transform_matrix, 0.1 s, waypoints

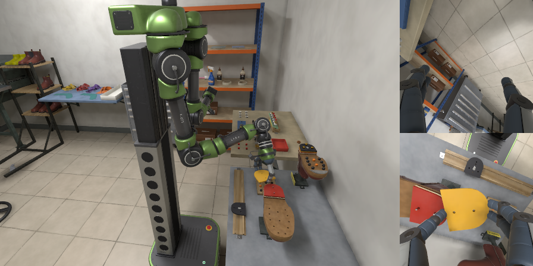R 457 -116 1027, 0 0 -100, -43 90 0, 71, tips 0 -44 145, 12 45 146, -12 44 146. L 83 564 1004, -2 48 -88, -70 -63 -33, 126, tips 0 75 145, 12 -74 147, -12 -74 147. Base. Camera 306 -954 1703, -16 86 -48, 99 16 -3
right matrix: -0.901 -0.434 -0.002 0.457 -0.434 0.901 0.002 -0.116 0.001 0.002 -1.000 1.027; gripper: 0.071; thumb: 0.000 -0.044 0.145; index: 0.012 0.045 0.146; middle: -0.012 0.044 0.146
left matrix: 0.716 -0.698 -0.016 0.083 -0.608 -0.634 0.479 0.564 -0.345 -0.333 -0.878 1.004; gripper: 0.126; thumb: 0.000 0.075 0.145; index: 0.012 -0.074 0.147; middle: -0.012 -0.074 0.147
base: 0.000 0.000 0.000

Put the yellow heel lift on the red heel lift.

right matrix: -0.973 -0.229 -0.002 0.476 -0.229 0.973 0.001 -0.151 0.002 0.002 -1.000 1.028; gripper: 0.057; thumb: 0.000 -0.010 0.136; index: 0.012 0.015 0.141; middle: -0.012 0.015 0.141
left matrix: 0.716 -0.698 -0.017 0.083 -0.607 -0.634 0.479 0.564 -0.345 -0.333 -0.878 1.004
